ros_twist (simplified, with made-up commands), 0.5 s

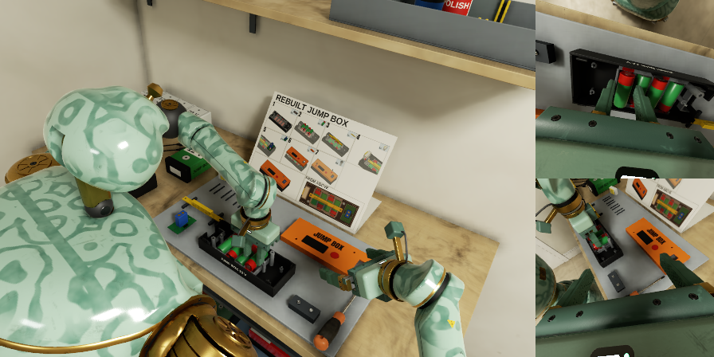R 451 -228 196, 24 78 -58, 95 -30 -1, 110. L 407 -2 68, 1 0 -100, -11 99 0, 31. Base. Camera -56 -440 804, 59 52 -61, 69 -72 5

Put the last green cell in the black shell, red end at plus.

right_twist: {linear: {x: 0.000, y: 0.000, z: 0.000}, angular: {x: 0.00, y: 0.00, z: 0.00}}
right_gripper: {position: 0.110}
left_twist: {linear: {x: 0.021, y: 0.001, z: -0.002}, angular: {x: 0.00, y: 0.00, z: 0.00}}
left_gripper: {position: 0.012}
cmd_vel: {linear: {x: 0.000, y: 0.000}, angular: {z: 0.000}}
